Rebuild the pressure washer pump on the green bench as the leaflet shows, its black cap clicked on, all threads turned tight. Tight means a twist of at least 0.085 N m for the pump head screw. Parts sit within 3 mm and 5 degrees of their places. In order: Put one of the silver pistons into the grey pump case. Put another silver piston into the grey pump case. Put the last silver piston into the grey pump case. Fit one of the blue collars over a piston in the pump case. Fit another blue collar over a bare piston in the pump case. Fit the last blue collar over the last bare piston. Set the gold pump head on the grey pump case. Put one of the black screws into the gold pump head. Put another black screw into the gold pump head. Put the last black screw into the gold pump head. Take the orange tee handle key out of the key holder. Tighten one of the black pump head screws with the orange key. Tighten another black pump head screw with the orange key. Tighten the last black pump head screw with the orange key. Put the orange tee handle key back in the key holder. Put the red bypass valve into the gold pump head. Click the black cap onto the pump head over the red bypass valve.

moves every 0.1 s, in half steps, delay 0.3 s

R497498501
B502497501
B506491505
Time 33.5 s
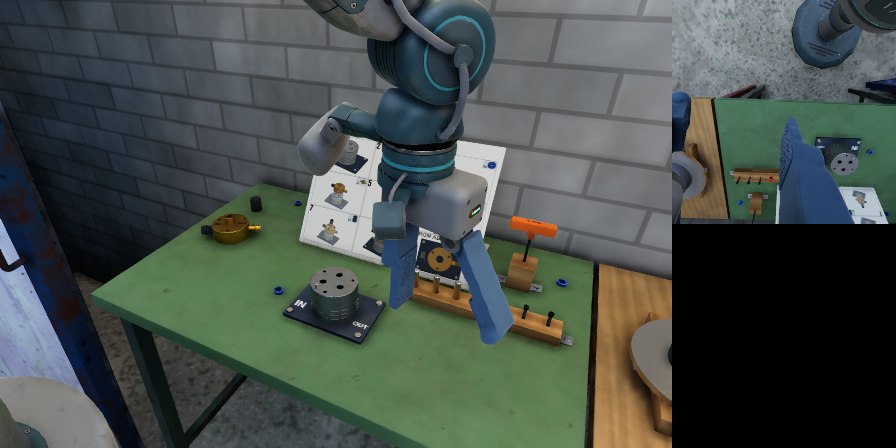C531 R512577341499600500427500568090e437461314

R498498499 B512481511
B518471517
B523462523
R502498496 B528455527
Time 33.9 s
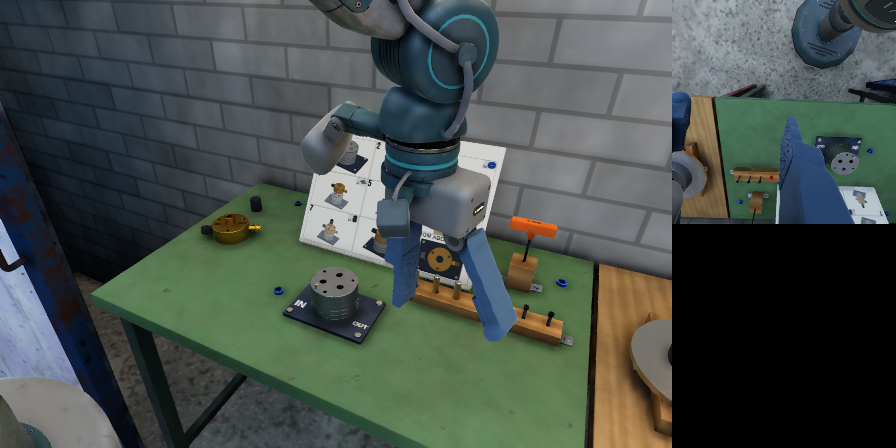C531 R514577342499600500426500568090e438461314

B533449530
B537444533
B539440535
B539439536
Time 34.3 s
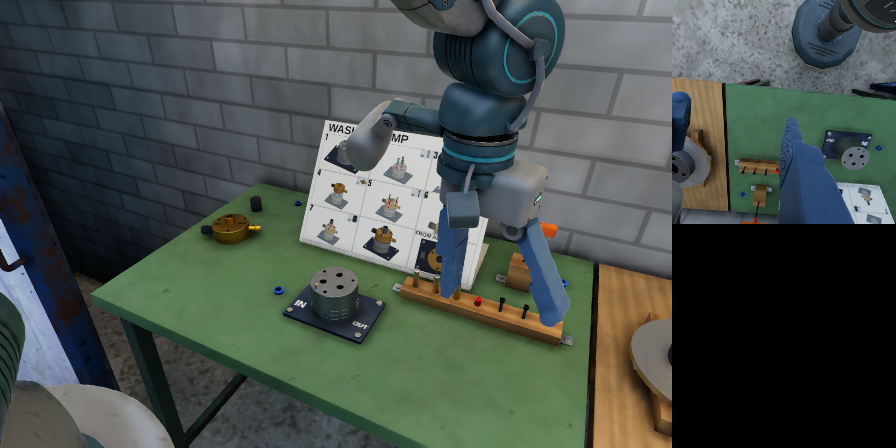C531 R529577346499600500422500563090e453461313

B539439536
B538441535
B536445533
B532450530
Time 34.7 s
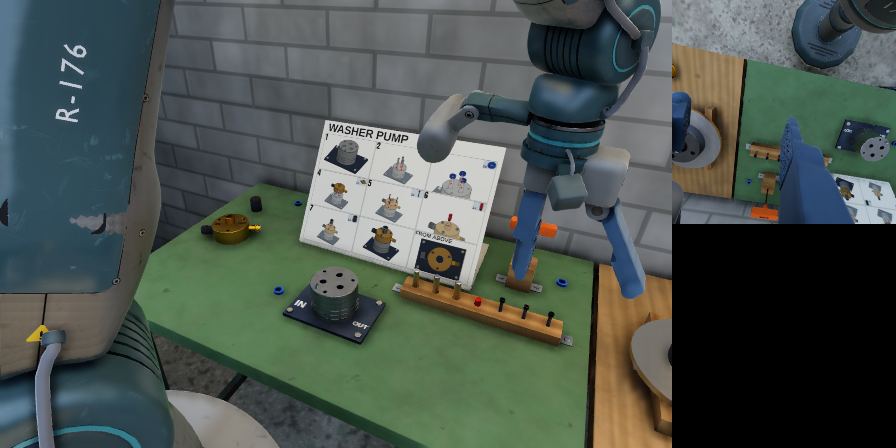C531 R552577354499600500416500555090e479461314

B528456526
B523464521
B517473516
B511483510
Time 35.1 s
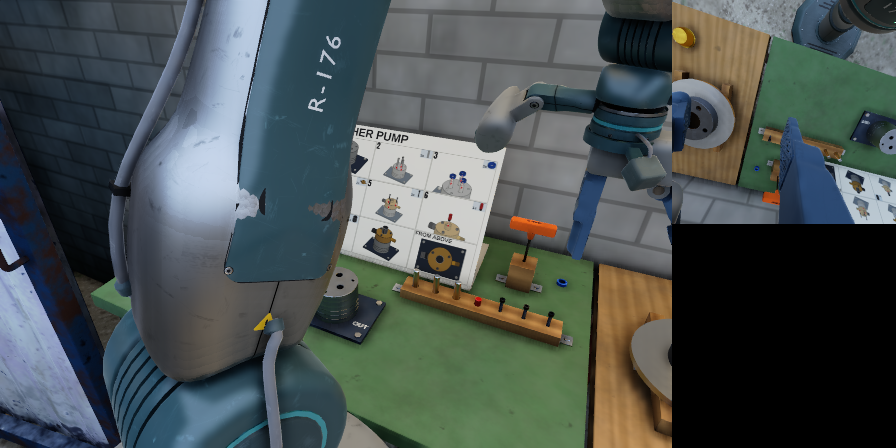C531 R572577364499600500412499547090e503461317

B505492505
hold
hold
hold
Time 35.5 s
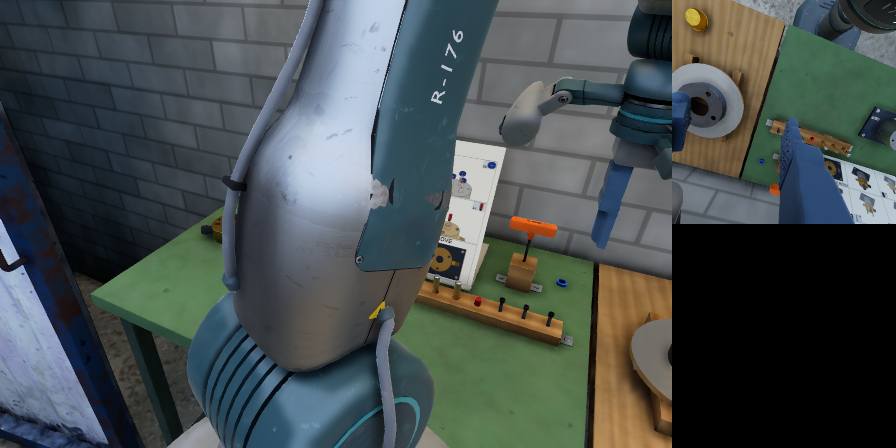C531 R580577369499600500410499543090e515461320

hold
hold
hold
hold
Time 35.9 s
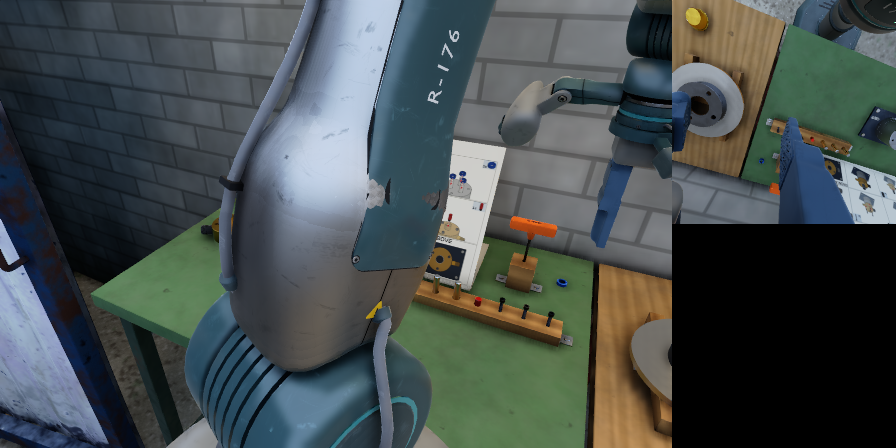C531 R580577369499600500410500543090e516461320

R486508512500498500460
R473518528500492500460
R456534549500484500460
R444544561500478500460
R436552569500472500460
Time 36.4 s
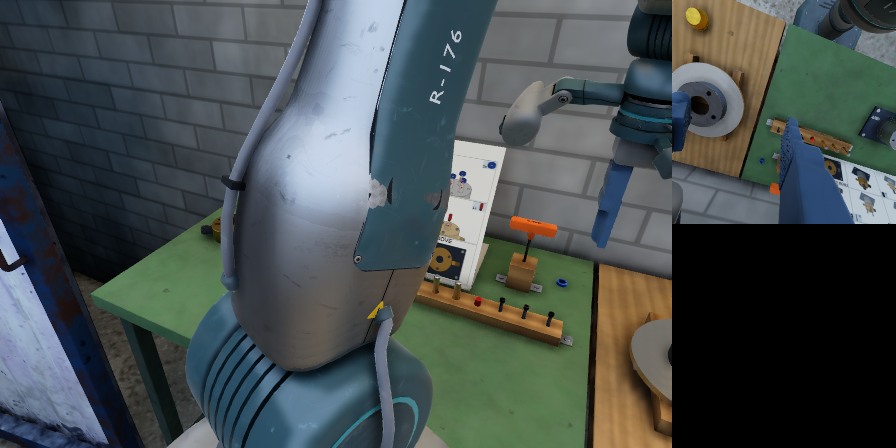C531 R580577369499600500410499543090e516461320

R436552571502468501470
R436552571502464501500
R439550568502462501500
R442548565503460499500
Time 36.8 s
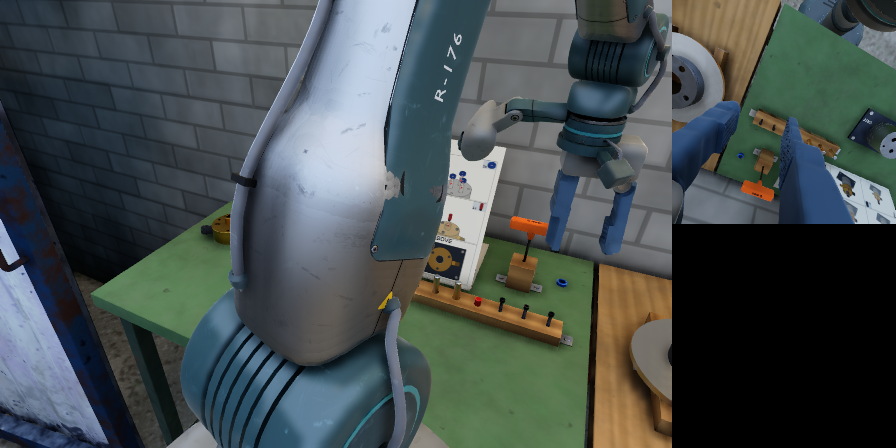C531 R570586381499600499405500530049e517463328

R444548561502460501500
R445546559502462501500
R447548558502462501500
R447550560502460501500
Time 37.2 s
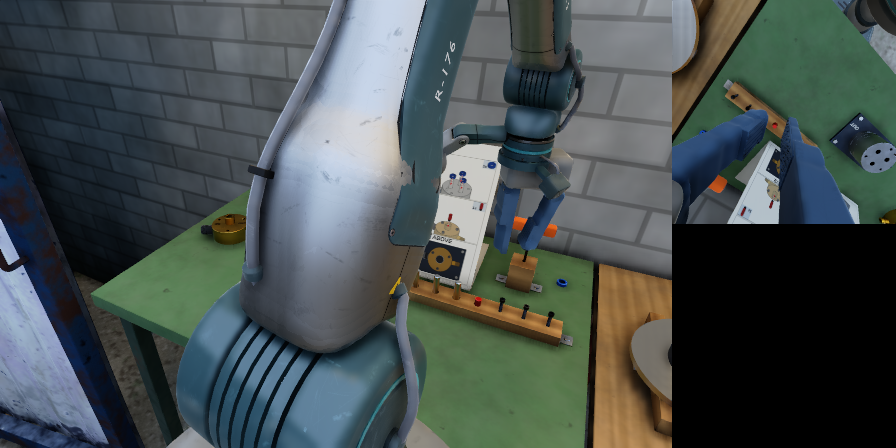C531 R558597395500600499400500504020e517467338

R445554564502460501500
R442558567500464500500
R442562567502468501500
R444566561502470501500
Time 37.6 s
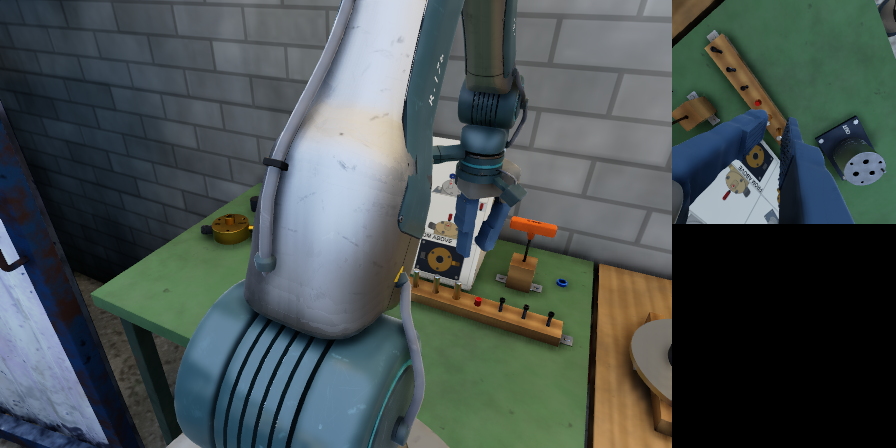C531 R547607407500600499403500477020e516472350

R452564553502474501500
R465552537502484501500
R481538520502492501500
R493520506502496501500
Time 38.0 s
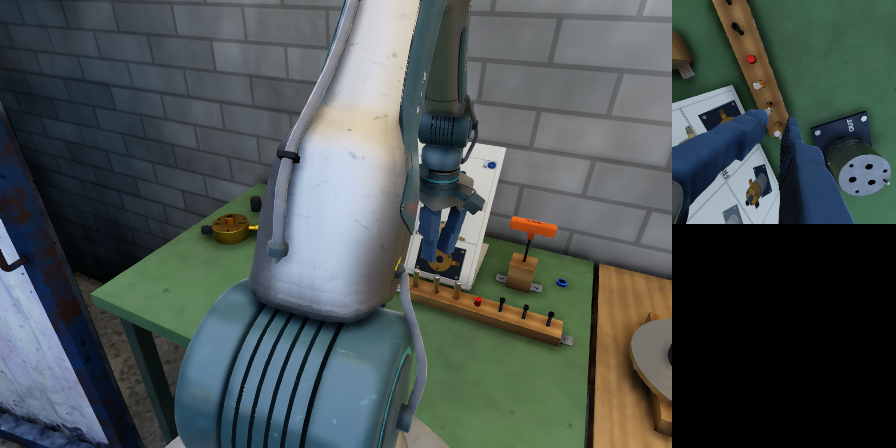C531 R536620420500600498411499455020e514482363

R497508501
hold
hold
hold
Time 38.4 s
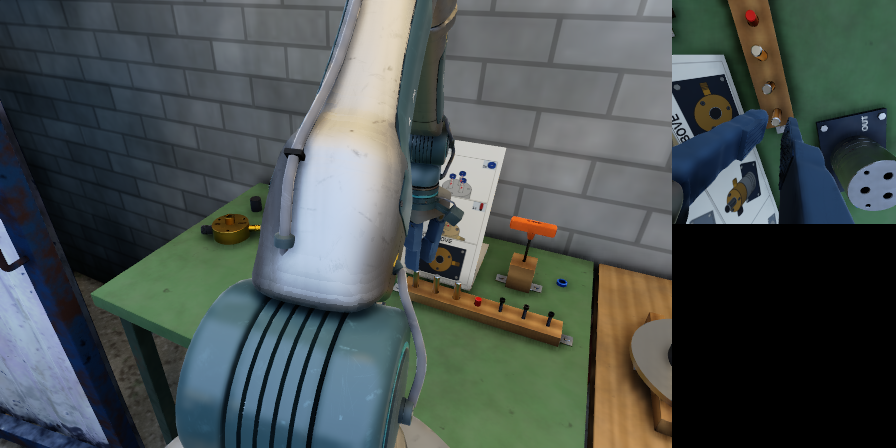C531 R531629426500600499415499447020e513488371

hold
hold
R500494496
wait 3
R504516502
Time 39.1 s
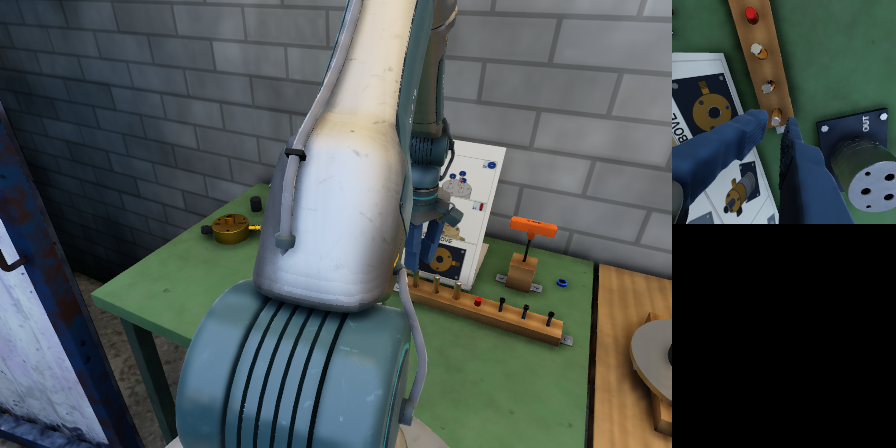C531 R531629426500600499415499447020e513488371

R506532502
R506540502
R504534502501500498480
R501520498
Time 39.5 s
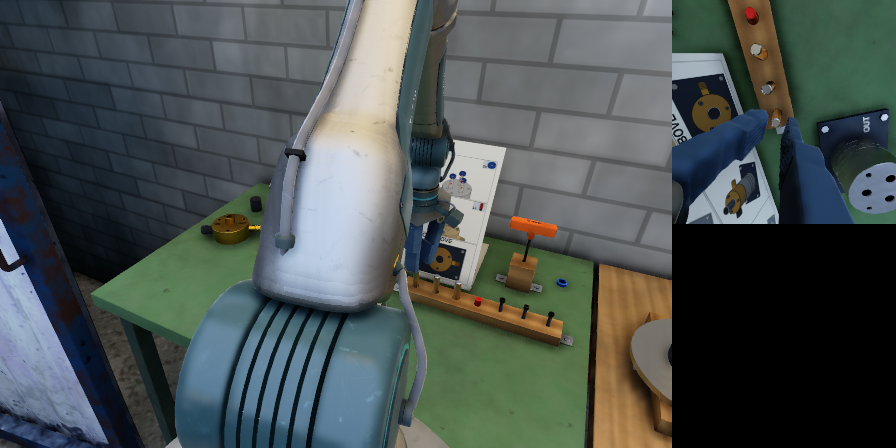C531 R531631426500600499415499447020e513489371

hold
R501498498
R501496498
R501476498
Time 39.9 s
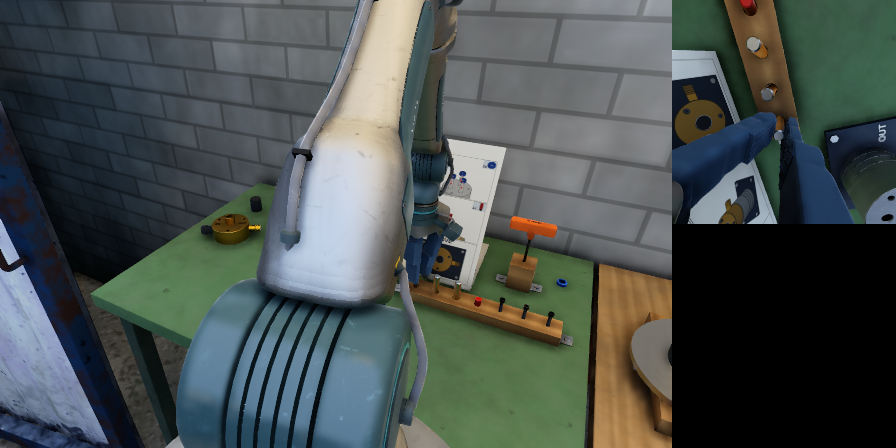C531 R532637426500600499415500447011e514493375

R497452497
R487424495500508500500
R472410490500520500500
R441416486500538500500
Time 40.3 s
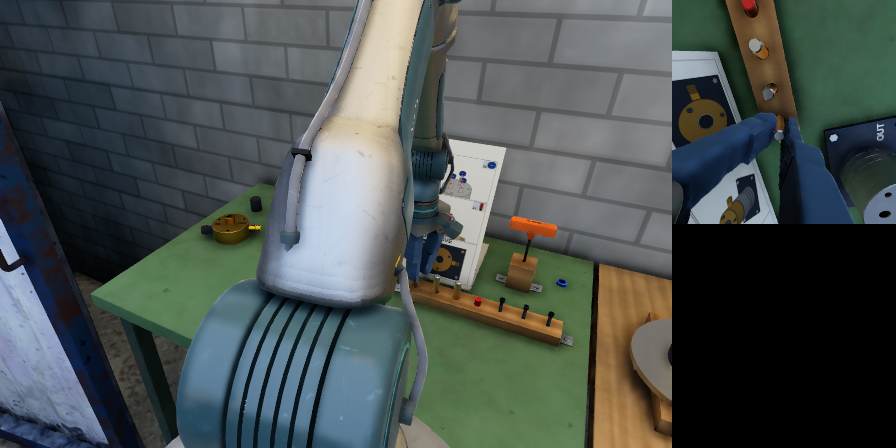C531 R532634426500600499415500447010e514493374

R413436479499554502500
R402460476499564502500
R402472476501570503500
R402482476501572503500
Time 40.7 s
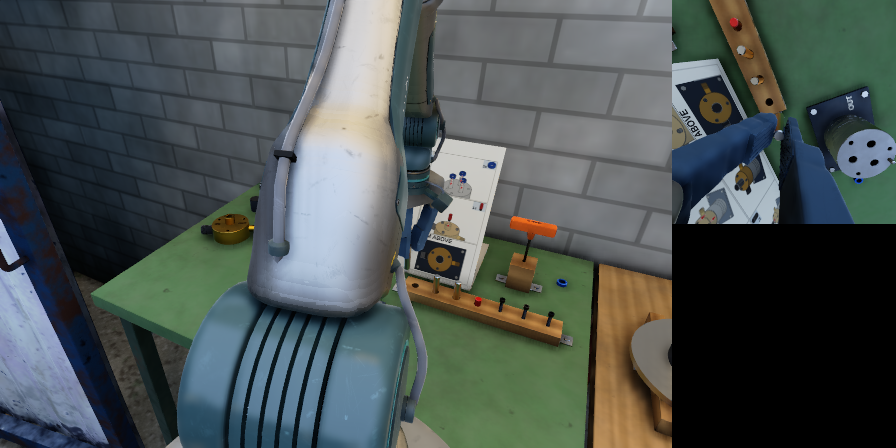C531 R524619424500600499407500464010e509482366

R400486475501572503500
R398494475499566502500
R400504475499556502500
R423516481501538503500
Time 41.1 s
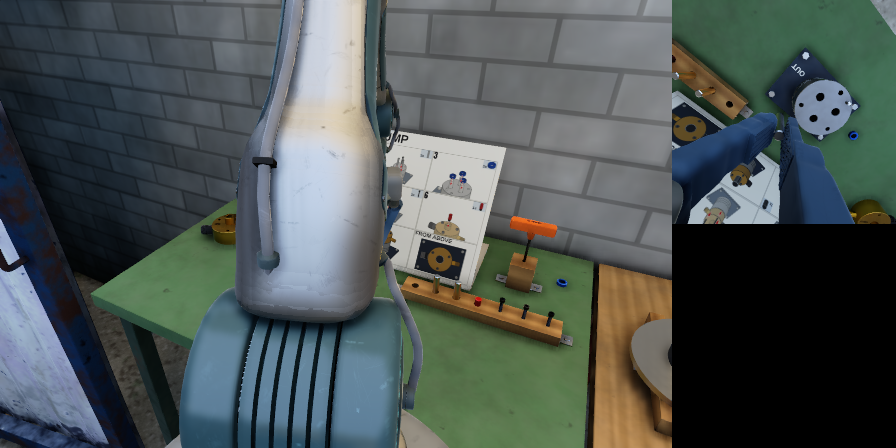C531 R504614420500600499401500511010e498476360

R455524488501522503500
R483520493501510503500
R495508496500504500500
hold
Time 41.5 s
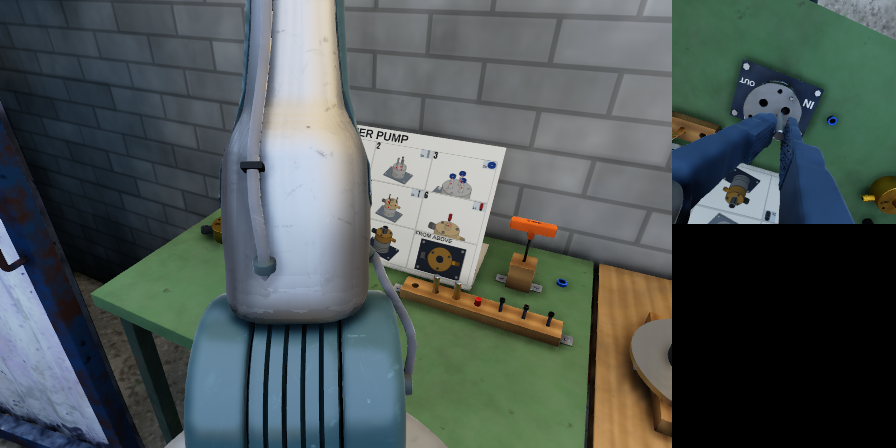C531 R487616416500600499410500544010e488474359

hold
R501498498
hold
hold
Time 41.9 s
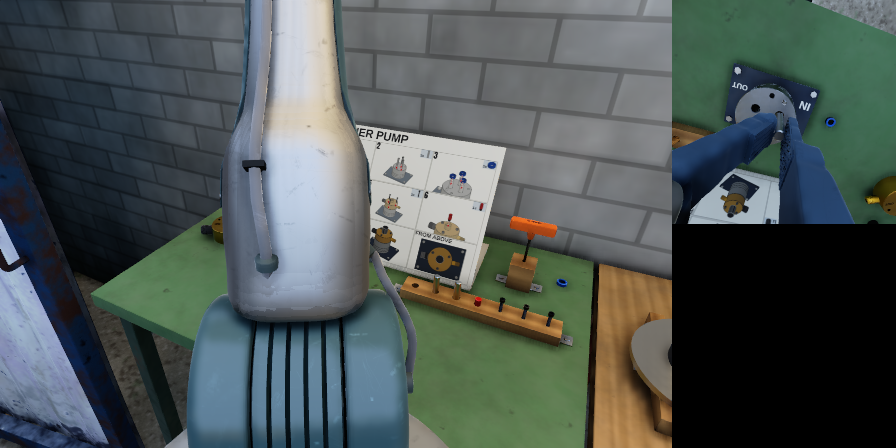C531 R485618416500600500412500547010e487475360

R503502497501500503500
R505506498502500505500
R505516498
R502524496
R501532498
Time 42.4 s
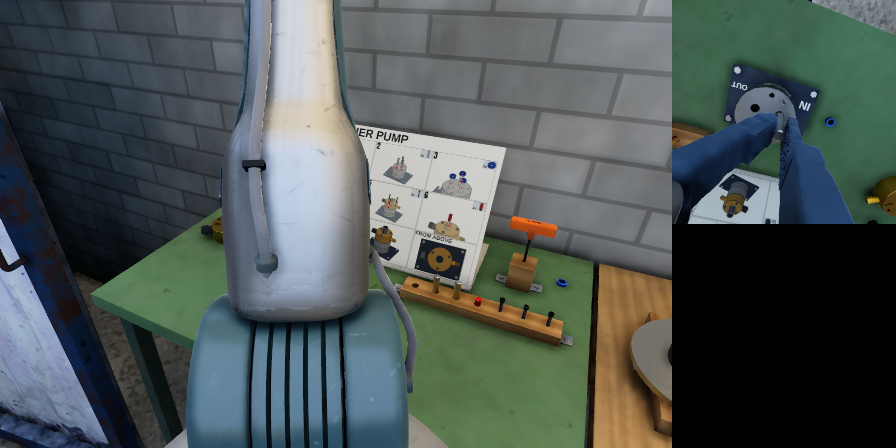C531 R485618416499600500412499547010e487475361

R501538498
R501540498
R502534496
R502522496
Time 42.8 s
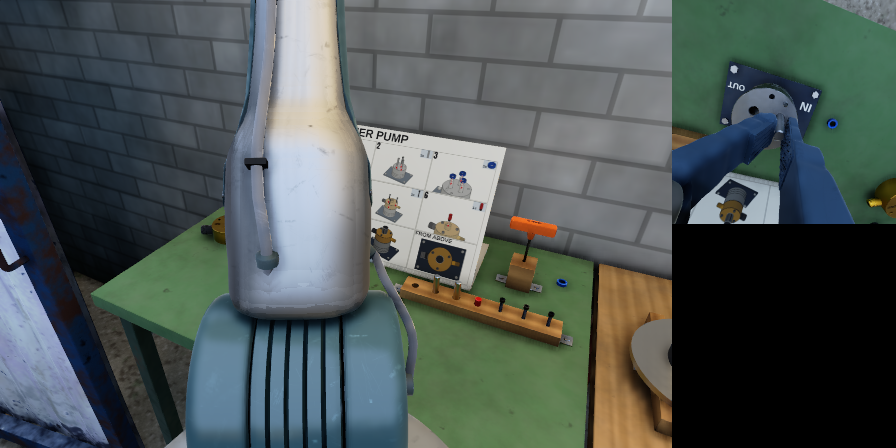C531 R486622416497600500412497547010e488477363

R502514496
hold
hold
R500508496
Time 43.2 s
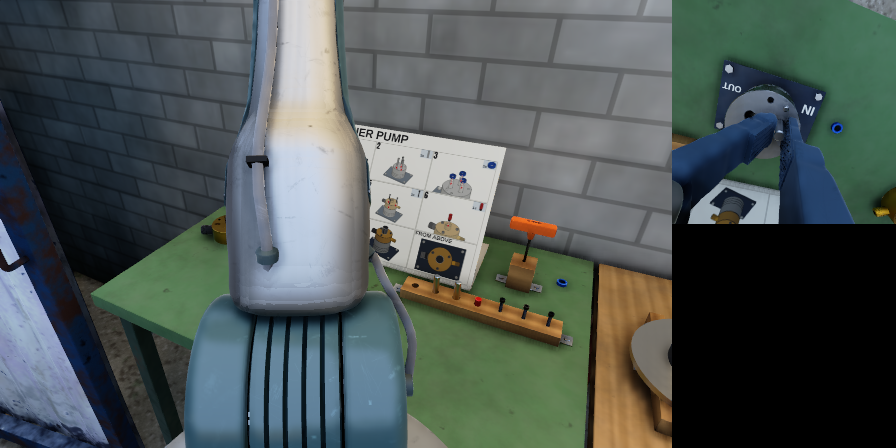C531 R486627416497600500412498547010e488480367

R500502496500500500510
R500500496
hold
hold
R502494496
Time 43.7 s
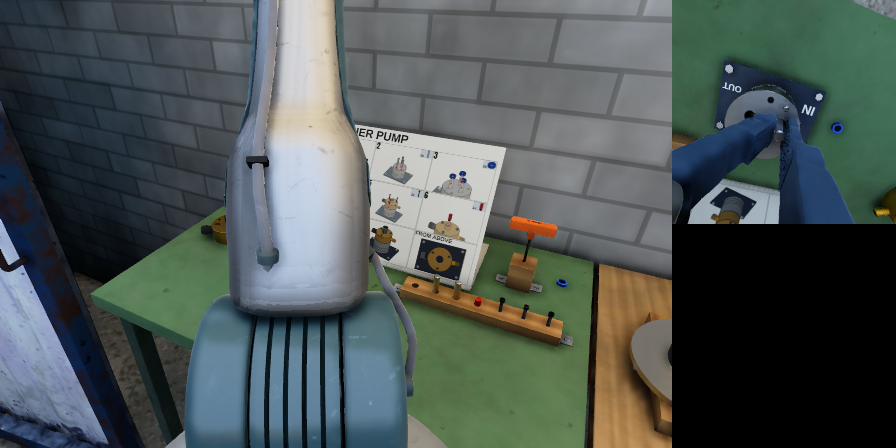C531 R486627416498600500412498547010e488480366

R501476498
R501452498
R507424499500494500500
R520408500500484500500
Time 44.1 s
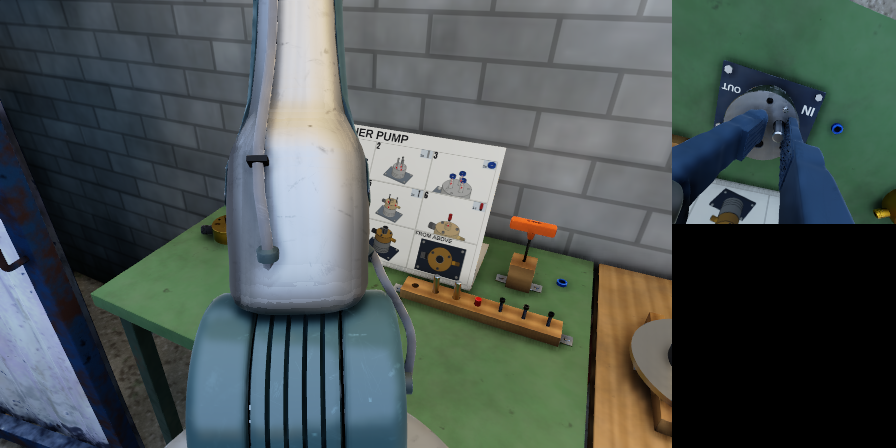C531 R486627416498600500412498547020e488480366

R553418503500472500500
R585444505500460500500
R609478509498450499500
R615502509499442497500
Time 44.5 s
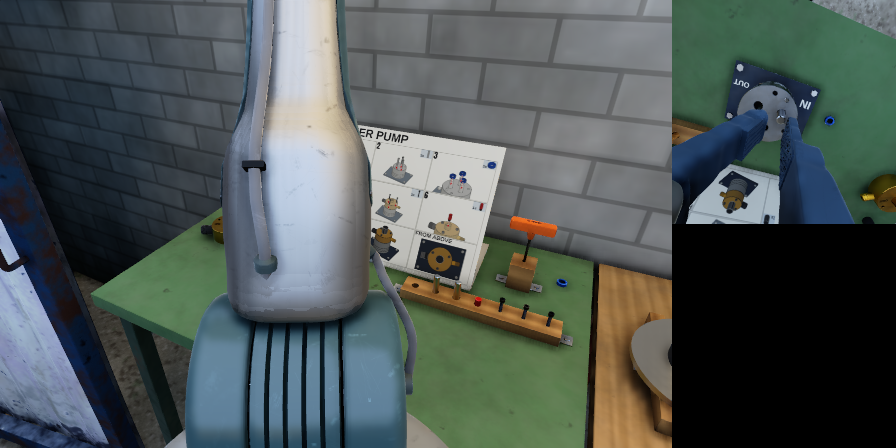C531 R487614416498600500410498543020e489473358

R616522507499436497500
R614534507500432496500
R612542508502434496500
R607548508502440496500
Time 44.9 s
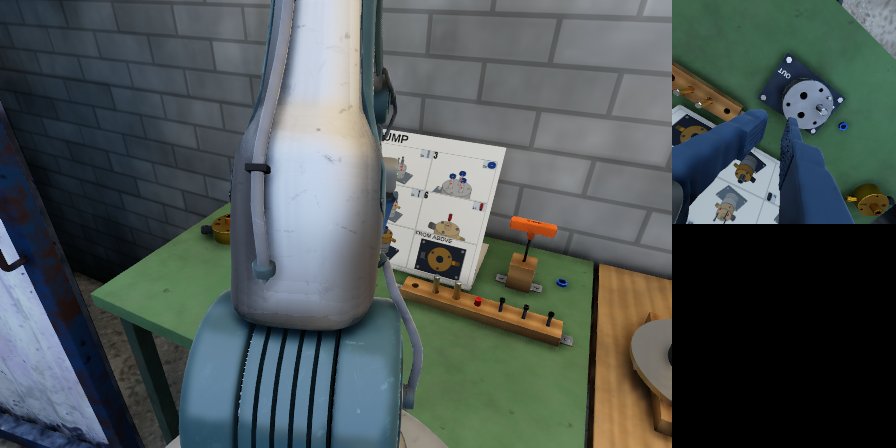C531 R506608418498600499401498511020e498472355

R599554507501450498500
R586562508501460498500
R557558504501474498500
R528546501502486496500
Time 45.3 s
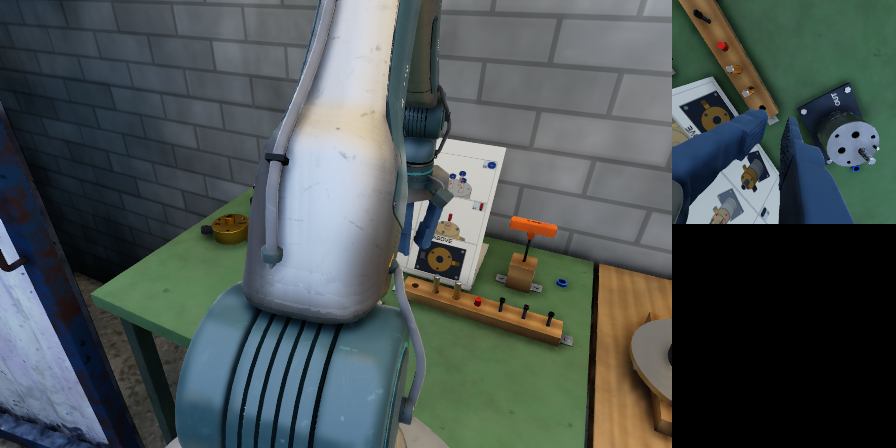C531 R528616420499600499406498467020e510478361

R507524499502494496500
R501510498
hold
R500500500500500500500
